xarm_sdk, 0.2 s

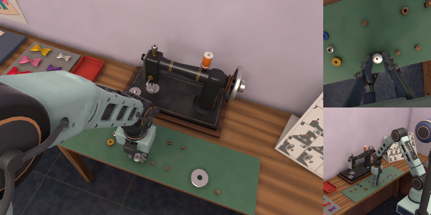R 491 -64 37, 0 0 -100, -2 -100 0, 26. Base. Camera 244 -183 750, 53 12 -84, 31 -95 6
arm.set_servo_cartesian([490.9, -63.6, 36.7, -179.7, 0.2, -1.1])
arm.set_gripper_position(162)
base.move(0.0, 0.0, 0.0)

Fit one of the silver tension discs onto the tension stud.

arm.set_servo_cartesian([490.9, -63.6, 43.7, -179.9, -0.3, -1.1])
arm.set_gripper_position(0)
base.move(0.1, 0.0, 0.0)
